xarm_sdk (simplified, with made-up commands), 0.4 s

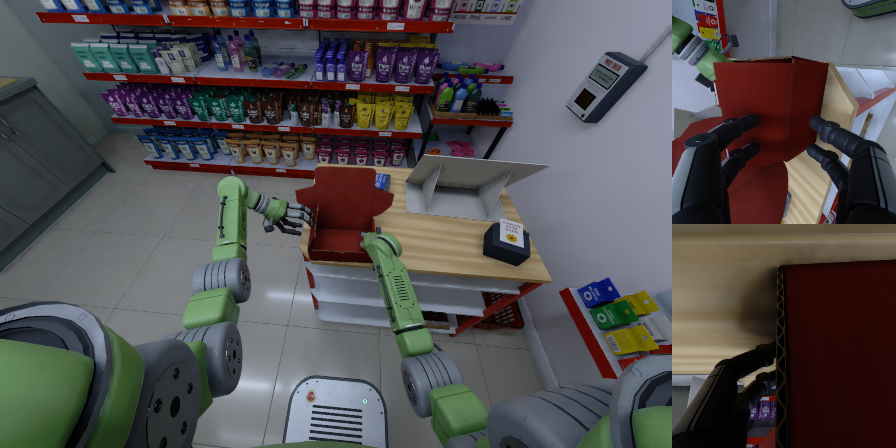R 626 -95 886, 66 1 -75, -1 100 1, 3, tips 19 -5 144, 18 14 143, -18 15 143, -18 -4 144. L 612 160 968, 7 -76 -65, -3 65 -76, 55, tips 18 36 146, 18 -36 147, -18 -36 147, -18 36 146. Base. Head 5 52. Camera 109 7 1622, 62 5 -79, 8 -100 0
right.set_servo_cartesian([625.9, -95.3, 886.5, 179.5, 41.4, -179.8])
right.set_gripper_position(21)
right.move_thumb(18.6, -5.0, 144.0)
right.move_index(18.4, 14.1, 142.9)
right.move_middle(-18.4, 14.7, 143.4)
right.move_ring(-18.4, -4.4, 143.8)
left.set_servo_cartesian([611.5, 160.3, 968.3, -130.4, 1.5, -175.9])
left.set_gripper_position(373)
left.move_thumb(18.4, 35.6, 146.4)
left.move_index(18.4, -35.8, 146.7)
left.move_middle(-18.4, -35.8, 146.7)
left.move_ring(-18.4, 35.8, 146.4)
base.move(0.0, 0.0, 0.0)
head.move(4.5, 51.6)

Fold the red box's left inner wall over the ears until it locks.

right.set_servo_cartesian([626.2, -95.6, 885.1, 179.5, 42.2, -180.2])
right.set_gripper_position(2)
right.move_thumb(18.7, 13.7, 132.4)
right.move_index(18.4, -11.3, 130.3)
right.move_middle(-18.4, -11.5, 129.8)
right.move_ring(-18.4, 22.5, 124.8)
left.set_servo_cartesian([611.3, 130.6, 950.6, -150.1, 0.1, -178.0])
left.move_index(18.4, -36.3, 146.8)
left.move_middle(-18.4, -35.6, 146.8)
left.move_ring(-18.4, 35.8, 147.2)
